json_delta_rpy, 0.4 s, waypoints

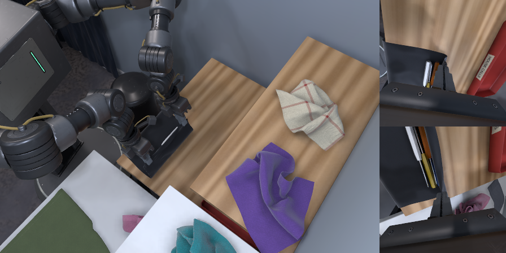R 535 4 872, 34 -6 -94, 92 -18 35, 2. L 575 187 872, 34 -6 -94, 92 -18 35, 2. Base. Camera 858 -269 1842, -23 41 -88, 90 44 -3

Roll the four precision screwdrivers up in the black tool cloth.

{"right": {"position": {"x": -19.7, "y": 4.1, "z": -11.5}, "rotation": {"roll": -0.8, "pitch": -3.9, "yaw": 0.1}, "grip": 0.03}, "left": {"position": {"x": -20.8, "y": 4.4, "z": -12.3}, "rotation": {"roll": -1.0, "pitch": -3.8, "yaw": -0.4}, "grip": 0.03}, "base": {"forward": -0.1, "left": 0.0, "turn_left": 0.0}}
